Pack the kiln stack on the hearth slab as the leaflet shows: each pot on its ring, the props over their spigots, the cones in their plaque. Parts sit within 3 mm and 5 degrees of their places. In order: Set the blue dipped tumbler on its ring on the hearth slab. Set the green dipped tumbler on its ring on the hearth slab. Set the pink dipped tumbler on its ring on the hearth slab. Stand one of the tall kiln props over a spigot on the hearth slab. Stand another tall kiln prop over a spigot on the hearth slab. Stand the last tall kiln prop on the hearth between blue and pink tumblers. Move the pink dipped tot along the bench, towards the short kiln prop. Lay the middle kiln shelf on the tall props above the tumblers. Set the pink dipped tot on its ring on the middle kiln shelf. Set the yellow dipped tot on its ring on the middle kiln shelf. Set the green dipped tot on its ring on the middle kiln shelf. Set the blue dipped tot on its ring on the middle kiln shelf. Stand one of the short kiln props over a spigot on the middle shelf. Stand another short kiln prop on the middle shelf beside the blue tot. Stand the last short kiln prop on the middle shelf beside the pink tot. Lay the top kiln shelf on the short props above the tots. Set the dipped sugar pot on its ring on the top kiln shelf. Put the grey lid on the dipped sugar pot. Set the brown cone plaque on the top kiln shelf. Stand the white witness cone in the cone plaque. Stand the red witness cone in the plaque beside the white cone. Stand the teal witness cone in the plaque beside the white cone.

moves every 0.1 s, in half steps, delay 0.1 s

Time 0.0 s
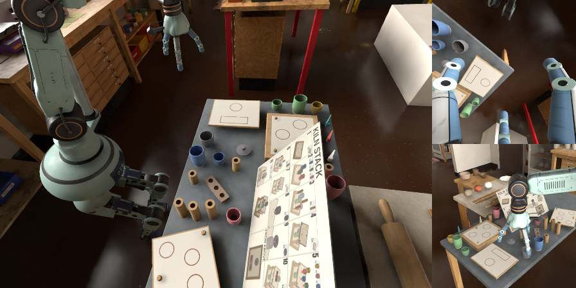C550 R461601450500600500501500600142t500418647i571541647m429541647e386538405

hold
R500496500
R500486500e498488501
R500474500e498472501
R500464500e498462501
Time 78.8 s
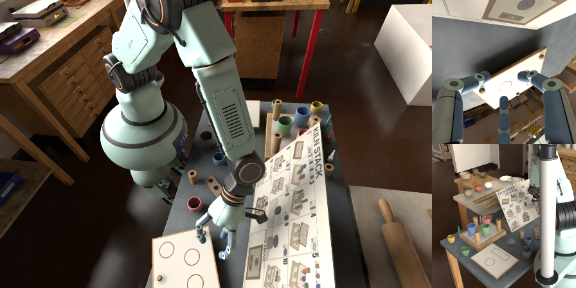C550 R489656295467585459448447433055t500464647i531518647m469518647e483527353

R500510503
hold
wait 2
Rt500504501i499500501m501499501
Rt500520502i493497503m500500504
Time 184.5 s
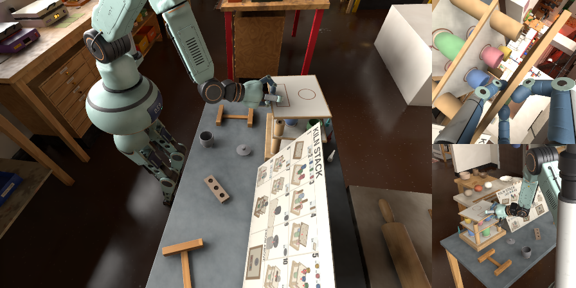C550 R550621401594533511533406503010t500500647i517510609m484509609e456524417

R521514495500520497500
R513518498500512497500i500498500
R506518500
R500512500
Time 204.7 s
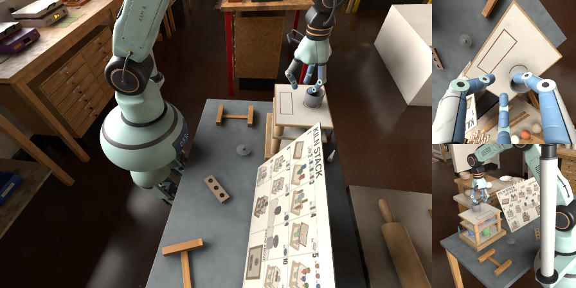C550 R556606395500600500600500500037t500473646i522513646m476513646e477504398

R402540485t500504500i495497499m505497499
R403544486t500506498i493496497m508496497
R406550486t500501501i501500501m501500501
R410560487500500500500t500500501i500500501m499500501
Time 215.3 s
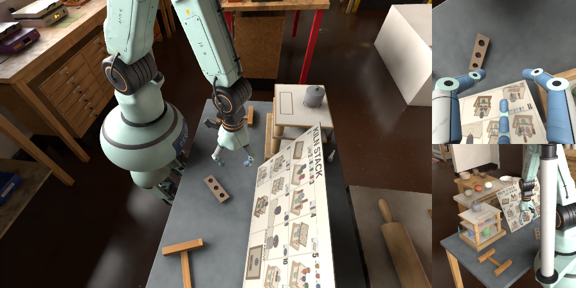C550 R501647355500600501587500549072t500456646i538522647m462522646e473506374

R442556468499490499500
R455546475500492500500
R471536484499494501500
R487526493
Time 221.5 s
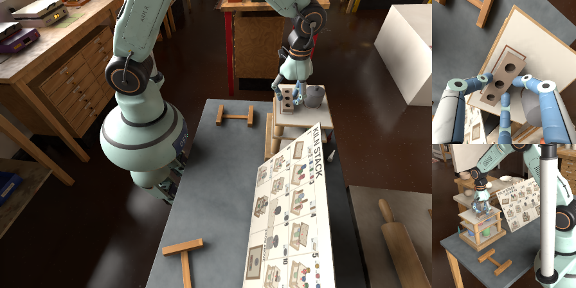C550 R555620401499600500598501482036t500470647i519515644m480515644e484509400

R497508503
R499510501
R500510500
R500508500
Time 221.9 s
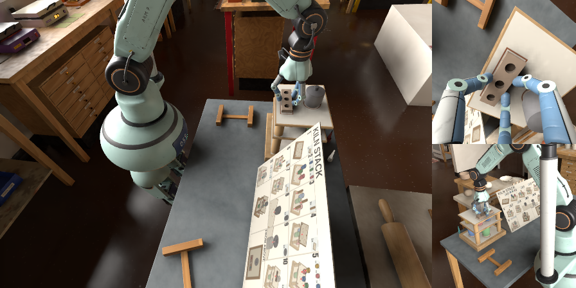C550 R554622402497600500598503482036t500470647i519515644m480515644e485510400

hold
R500500500
hold
R500500500
hold
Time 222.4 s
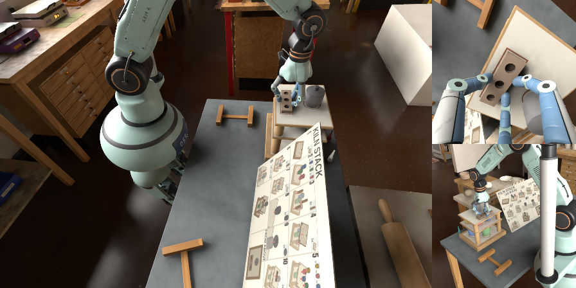C550 R554623402497600500598503482036t500470647i519515644m480515644e485510400

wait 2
Rt500506498i498497499m502496499
Rt500501500i500499500m500499500
Rt500498500i502501500m498501500
Rt500496500i504502500m496502500
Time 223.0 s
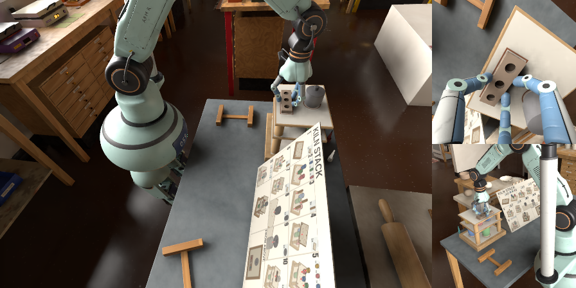C550 R554622402497600500598503482039t500468647i519516644m480516645e485510400

Rt500495500i507503501m493503501
Ri509502502m492502502
Rm493501502
Rt500500499i505500501
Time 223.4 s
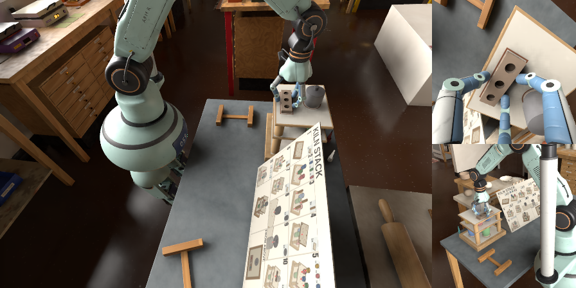C550 R554623402497600500598503482052t500464647i528518646m472518646e485510400

R500492500t500498499i505501500m495501500
R500474500
R504454498500502500500t500512500i491494500m510494500
R507434496499506501500t500511500i491494500m510494500
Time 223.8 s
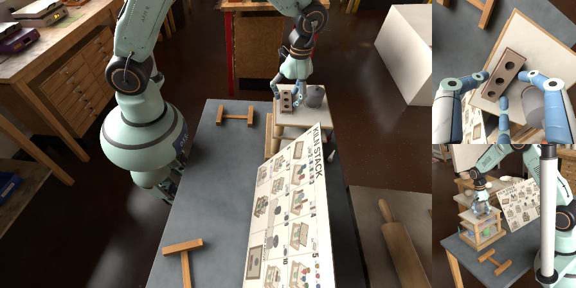C550 R555617401498600500598502482054t500465646i530518646m470518646e483508400

R517428488499512501500t500512500i490494500m510494500
R529428478499522501500t500501500i499499500m502499500
R540438469499530501500t500505499i495497498m506497498
R546456466497534503500t500504500i496498500m504497500
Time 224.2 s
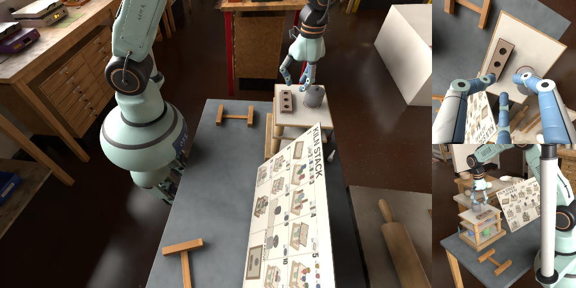C550 R560601397497600499594503467034t500475646i522513646m479513646e482507399

R546478466497534503500i497499500
R547496465497536503500t500502501i498499501m501499501
R547508465499536501500t500502499i498499499m503499499
R547512465499534501500t500501500i499499501m501500500
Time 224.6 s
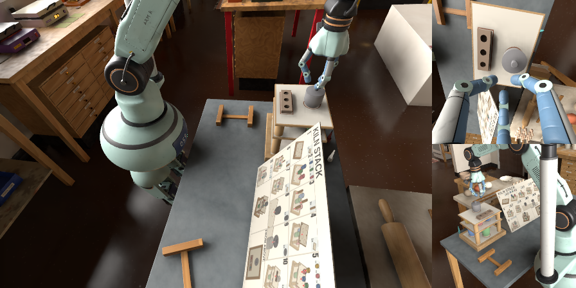C550 R571599389494600499582505443026t500479646i518511646m482510646e491514396

R546514463497534503500
R544518465497534503500i500500501
R547524465497536500500
R547530465497536500500
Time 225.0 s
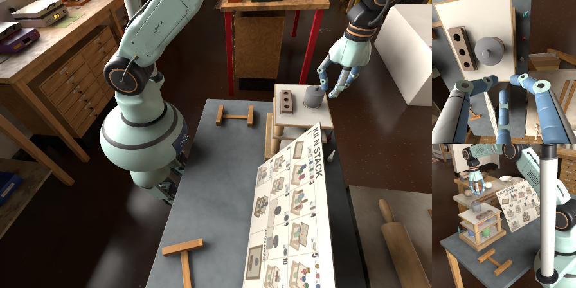C550 R581603382492600500563505423025t500480646i518510647m483510646e501525392

R544544465499534501500
R544564465499534501500
R541580468499532501500
R535590475499524501500
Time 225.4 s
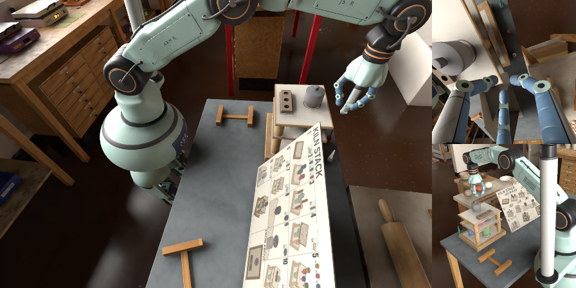C550 R590616374490599501541505409025t500480646i518510647m483510646e512543387

R522596482500516500500
R512602490500510500500
R506594497
R501582499
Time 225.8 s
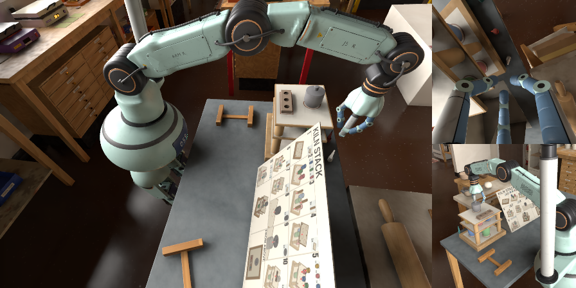C550 R594637371489599502533506406025t500480646i518510647m483510646e517557385

R500566500
R500546500
R499530501
R500518500
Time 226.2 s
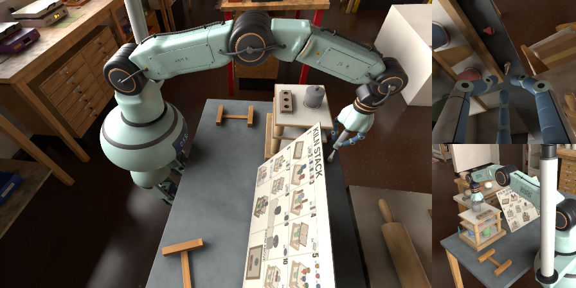C550 R593649371489599502534506406025t500480646i518510647m483510646e518562385

R500508500
hold
hold
R500516500
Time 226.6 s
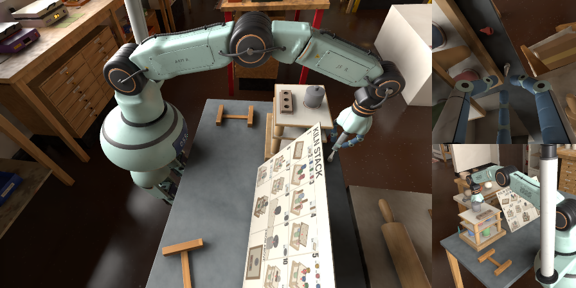C550 R593650371489599502534505406025t500480646i518510647m483510646e518562385

R501534501
R501548501500500497500
R503552500t500505500i495497500m504498500
R500550500
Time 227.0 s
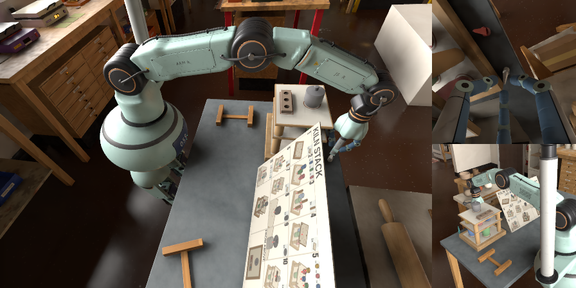C550 R594659372490600502534505406023t500481647i517510647m483510647e520567385

R500542500t500505500i495497500m504497500
R500528500t500505500i495497500m504497500
R500518500t500505500i495497500m504497500
Rt500505500i495497500m505498500
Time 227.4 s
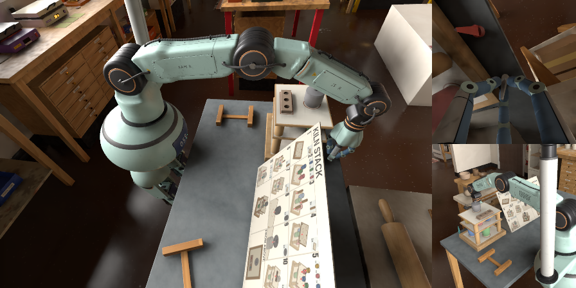C550 R594666372490600502534505406010t500488647i511506647m488507647e520572384

R500504500t500505500i495497499m505498500
Rt500505500i494497499m503499500
Rt500501499i497498498m503498498
Rt500504497i493496496m507496496
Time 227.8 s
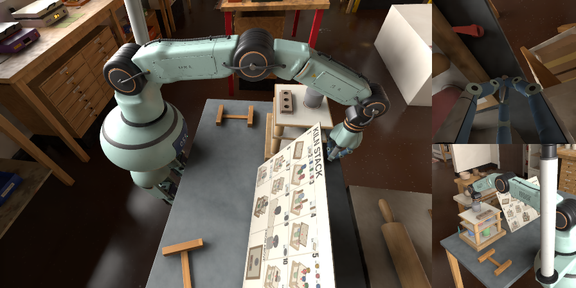C550 R594666372491600502534505406004t500491647i508505648m490506648e520572384

Rt500507495i490494493m511493493
Rt500509495i488494493m512493493
hold
R500498500
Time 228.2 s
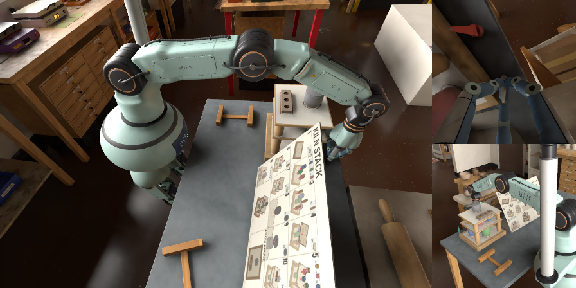C550 R594666372491600502534505406002t500491646i508504647m491505647e520572384

R500482500
R500460500i488495493
R500438500
R500422500
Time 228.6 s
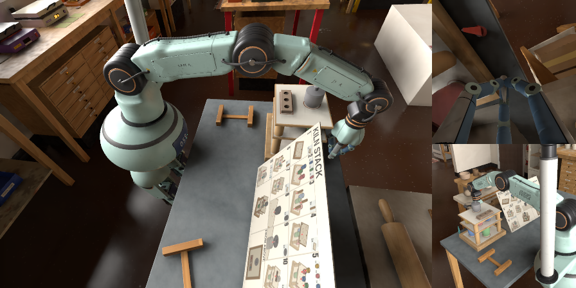C550 R594658372491600502534505406002t500491646i508504647m491505647e519566385

R500408500
R500398500
R500396500
R499394501
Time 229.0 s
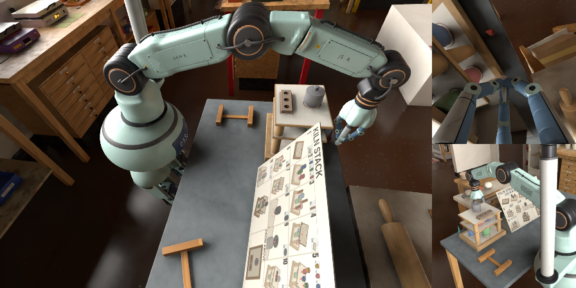C550 R594637372491600502534505406002t500492646i508504647m491505647e516555385

R493394507
R481402515500500500500
R464410527499500499500
R450416536497502497500
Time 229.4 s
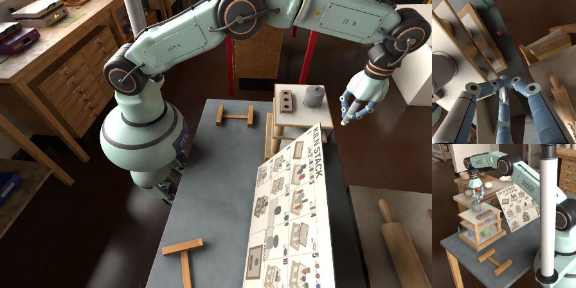C550 R590615375492600501534504406002t500492646i508504647m491505647e510539388

R440428543497502497500
R435434549498500496500t500507497i488496494m511492493
R429446552497500494500
R424458558497500494500
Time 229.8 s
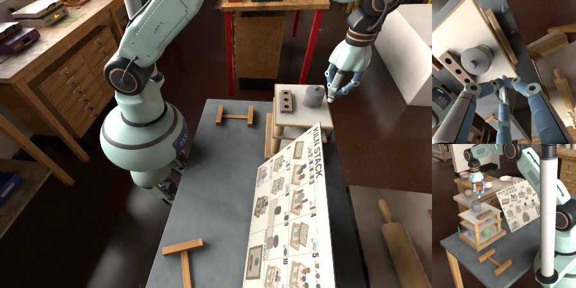C550 R575601385496600499533500406002t500491646i508504647m491505647e494517394

R421484560497500497500
R423512559497500497500
R429536552498500496500
R443548540498500496500
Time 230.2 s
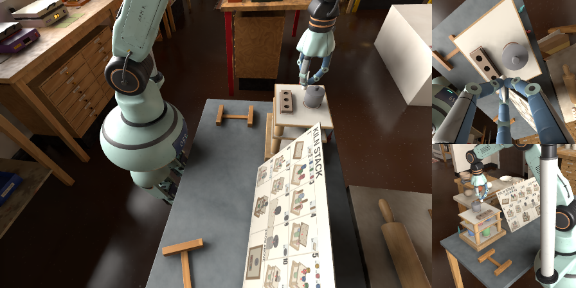C550 R559603398500600497533497406002t500491646i508504647m491505647e479505400

R461550527
R478544518500500500500
R489532509
R497520503
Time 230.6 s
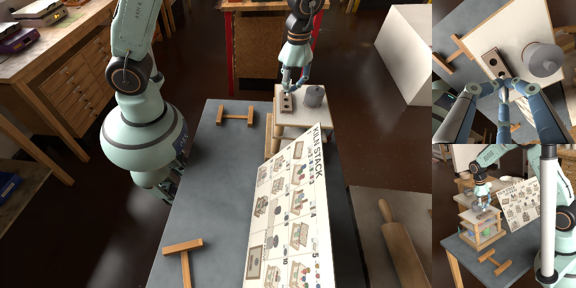C550 R553612402501600496533496406002t500491646i508504647m491505647e478504401

R500510500
R500506500
hold
hold
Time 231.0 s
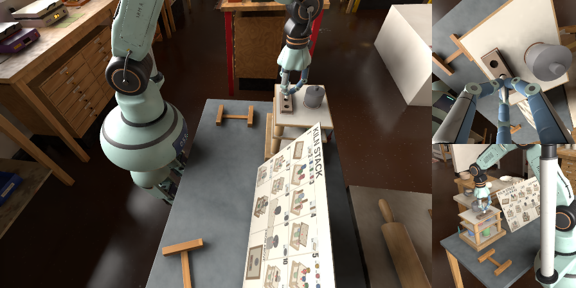C550 R553614402501600496533496406002t500491646i508504647m491505647e478505401

hold
R499500499500494500500
R499502499500482500500
R499502499500480500500
Rt500507496i488497493
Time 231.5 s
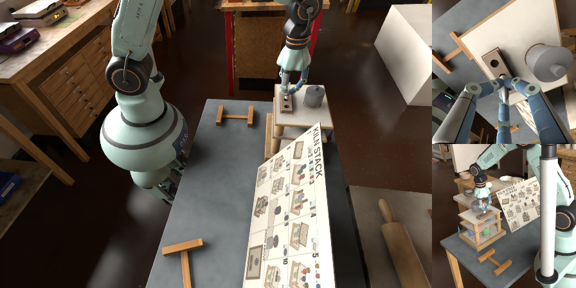C550 R552614402502600496541496409002t500491646i508504647m491505647e478505401

R499502499
R500508500
R500512500
R500512500
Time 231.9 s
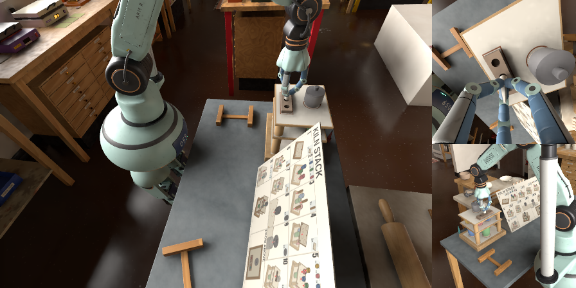C550 R552615402502600496543496410002t500492646i507504647m491505647e479505401

R500510500
R500510500
R500512500
R500508500
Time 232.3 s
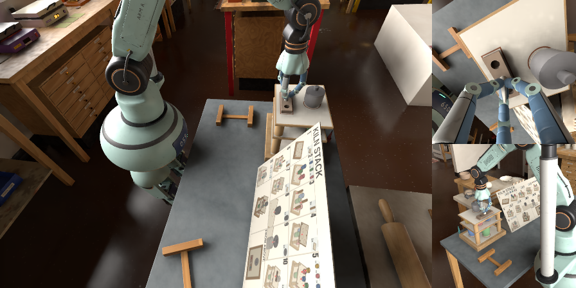C550 R552618402502600496543496410002t500492646i507504646m491505647e480506401

R500500500
hold
hold
hold
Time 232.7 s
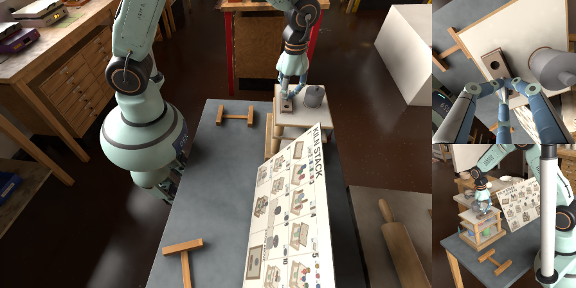C550 R552618402502600496543496410002t500492646i507505646m491505647e480506401

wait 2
Rt500505497i491497495m509493494
Rt500502499i496499498m504497498
Rt500499500i501500500m499500500
Rt500497500i503502500m497502500
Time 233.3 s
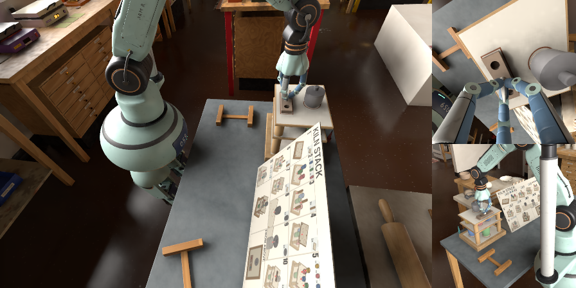C550 R552618402502600496543496410003t500490646i508505647m491505647e480506401

Rt500496500i504503500m496503500
hold
Rt500498500i503502500m498501500
Rt500498500i502501500
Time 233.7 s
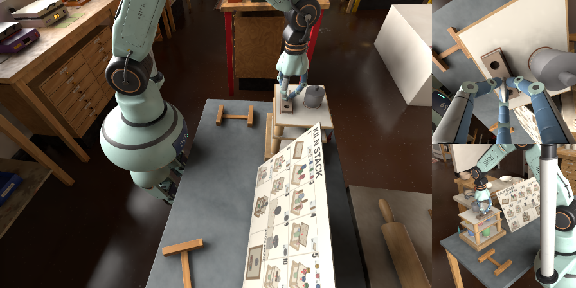C550 R552618402502600496543496410012t500487646i512508646m487508647e480506401

R500498500t500496500i504502500m497501500
R500482500i503501500
R501462499t500495501i505502500m496502500
R507440498m497502500
R516426498500502500500
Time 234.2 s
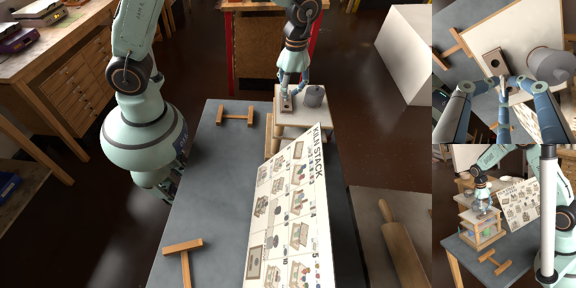C550 R553612401502600496543496410021t500482646i516509646m484509647e477504401

R547434494499510501500
R579456489500518503500t500499500
R603480484502522504500
R608498484502522504500
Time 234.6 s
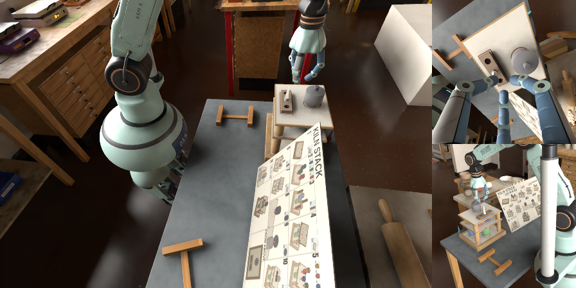C550 R565599400500600496535496406024t500480647i518510646m482510647e485510400

R606520484500522503500
R599542486499520501500
R585564489500518500500
R573582489500516500500
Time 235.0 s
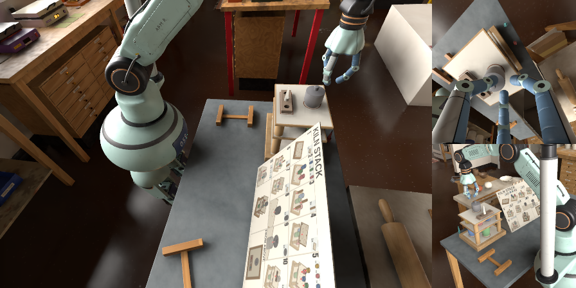C550 R587605397497600497520497402025t500480647i518510646m482510647e505530399

R558594491500512500500
R545602493500508500500
R530606495501506499500
R516608498
